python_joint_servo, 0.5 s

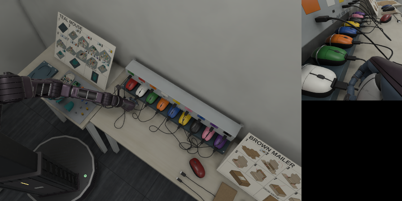R joints 30 6 112 78 -7 -30 35, 192 -610 33, 56 -44 -70, -74 -65 -18, 0, tips 15 32 90, 16 43 91, 5 37 54, -8 35 49, -18 34 44. Torso joints 798. Base. Camera -417 -574 1293, 43 -9 -90, -17 -99 2
arm.servo_j([0.527, 0.110, 1.952, 1.364, -0.117, -0.516, 0.612])
arm.gripper.move(0.000)
arm.move_thumb(0.015, 0.032, 0.090)
arm.move_index(0.016, 0.043, 0.091)
arm.move_middle(0.005, 0.037, 0.054)
arm.move_ring(-0.008, 0.035, 0.049)
arm.move_little(-0.018, 0.034, 0.044)
torso.move(0.798)
base.move(0.000, 0.000, 0.000)

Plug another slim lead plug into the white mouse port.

arm.servo_j([0.532, 0.077, 1.945, 1.460, -0.103, -0.579, 0.606])
arm.gripper.move(0.016)
arm.move_thumb(0.014, 0.019, 0.092)
arm.move_index(0.014, 0.059, 0.092)
arm.move_middle(0.005, 0.037, 0.063)
arm.move_ring(-0.008, 0.033, 0.054)
arm.move_little(-0.018, 0.034, 0.049)
base.move(0.000, 0.000, 0.001)
